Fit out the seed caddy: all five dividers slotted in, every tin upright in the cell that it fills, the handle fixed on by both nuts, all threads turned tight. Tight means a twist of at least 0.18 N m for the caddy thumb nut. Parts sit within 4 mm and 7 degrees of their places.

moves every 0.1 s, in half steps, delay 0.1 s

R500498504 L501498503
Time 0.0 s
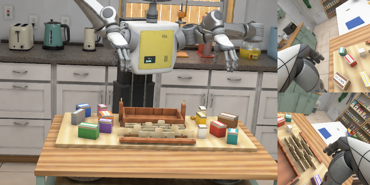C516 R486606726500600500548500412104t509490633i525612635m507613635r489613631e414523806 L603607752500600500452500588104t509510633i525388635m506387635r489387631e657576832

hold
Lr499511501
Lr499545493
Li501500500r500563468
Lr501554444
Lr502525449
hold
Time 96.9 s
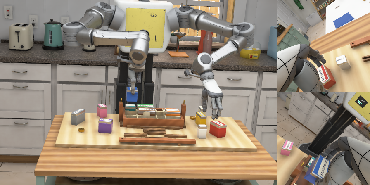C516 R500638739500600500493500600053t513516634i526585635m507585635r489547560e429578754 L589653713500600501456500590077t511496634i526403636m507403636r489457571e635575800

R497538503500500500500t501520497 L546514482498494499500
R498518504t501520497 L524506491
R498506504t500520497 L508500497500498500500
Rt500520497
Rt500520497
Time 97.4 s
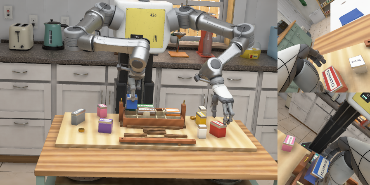C516 R500646739500600500493500600053t513516634i526585635m507585635r489547560e430583755 L598656709500600500453500588077t511496634i526403636m507403636r489457571e636576801

Rt500520497 L498498504498500499500
Rt500520497
Rt500520497
Rt500520497
Rt500520497 L497498501
R497498503t500520497 L495498502
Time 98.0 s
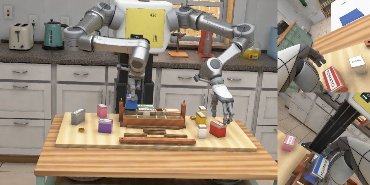C516 R499646739500600500493500600053t513516634i526585635m507585635r489547560e430583755 L598656709500600500452500588077t511496634i526403636m507403636r489457571e636576801

Rt500520497
Rt500520497
Rt500520497
Rt500520497 L499498502
Rt500520497
R498498499t500520497 L499502502
Rt500520497 L499506502
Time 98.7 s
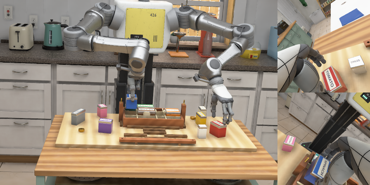C516 R499646739500600500493500600053t513516634i526585635m507585635r489547560e430583755 L598656709500600500452500588077t511496634i526403636m507403636r489457571e636576801

R498500499t500520497 L499514502
R497502501t500520497 L499520502
R497508501t500520497 L499524502
R499514502t500520497 L499522502m500502500
R499522502t500520497 L498516504t501496500i500504500m500505500
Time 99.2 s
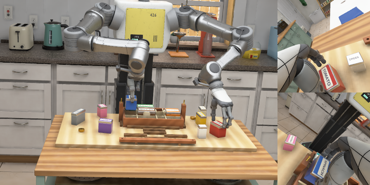C516 R499647739500600500493500600053t513516634i526585635m507585635r489547560e430584755 L598661709500600500452500588077t511496634i526403636m507403636r489457571e635579801

R499528502t500520497 L498508504t501493500i500507500m500508500
R498530504498500499500t500520497 L499502502t502490500i500510500m500510500
R498530504t500515498i500492499m500493499 Lt502490500i500511500m500511500
R498524504t500505500i500497500m500498500 Lt500502500i500511500m500501500
R499516502t500499500i500501500m500501500e509504500 Lt500496500i499500500m500502499
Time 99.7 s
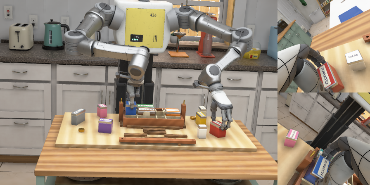C516 R499655739500600500493500600053t513516634i526585635m507585635r489547560e431588756 L598663709500600500452500588062t512490634i526412636m507412636r489457571e635581801

Lt501487499i499501499m500504498r500500498
Ri500501500m500501500 Lt502477498i499503499m499508498r500500497
Rt500499500i500501500m500501500 L498488504t501479498i499507499m499509498r500500497
Rt500498500i500503500m500503500 L498472504t501480498i499511499m500512498r500500497
R498494504t499495500i500505500m500505500r500499503 L498448504500502500500t501481498r500500497
